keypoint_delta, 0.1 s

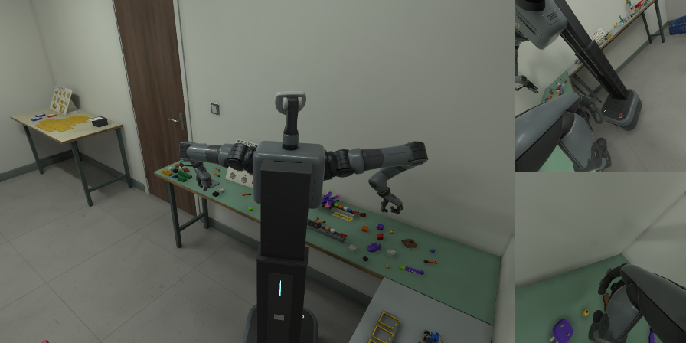R 719 990 1412, -1 100 0, 97 1 -22, 16, tips 17 24 108, 26 69 109, 6 44 75, -13 40 67. L -322 965 1626, 1 100 -2, -70 2 72, 13, tips 17 -26 108, 26 -67 109, 6 -44 74, -13 -40 67. Base. Camera 1889, 0 46 89, 100 0 0

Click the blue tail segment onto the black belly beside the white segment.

R552500457504501509497500490t500500500i500500500m500500500r500500499 L500500500497500503503500497t500501500i500500500m500500499r500500500 B500500500
